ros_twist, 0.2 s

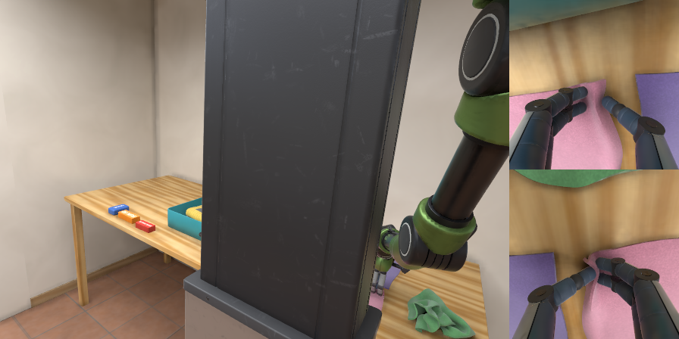R 582 -40 16, -3 0 -100, -100 1 3, 0, tips 0 -6 139, 12 10 143, -12 9 143. L 583 187 18, -3 1 -100, 96 -28 -3, 19, tips 0 19 146, 12 -17 146, -12 -17 146. Base. Camera -430 -157 636, 81 54 -23, 56 -82 6

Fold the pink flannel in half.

right_twist: {linear: {x: -0.008, y: 0.001, z: 0.004}, angular: {x: 0.00, y: 0.00, z: 0.00}}
right_gripper: {position: 0.000}
right_thumb: {thumb_x: 0.000, thumb_y: 0.018, thumb_z: -0.005}
right_index: {index_x: 0.000, index_y: -0.010, index_z: -0.007}
right_middle: {middle_x: 0.000, middle_y: -0.016, middle_z: -0.005}
left_twist: {linear: {x: -0.007, y: 0.000, z: 0.002}, angular: {x: 0.00, y: 0.00, z: 0.00}}
left_gripper: {position: 0.011}
left_thumb: {thumb_x: 0.000, thumb_y: -0.010, thumb_z: -0.003}
left_index: {index_x: 0.000, index_y: 0.015, index_z: -0.004}
left_middle: {middle_x: 0.000, middle_y: 0.020, middle_z: -0.005}
cmd_vel: {linear: {x: 0.000, y: 0.000}, angular: {z: 0.00}}
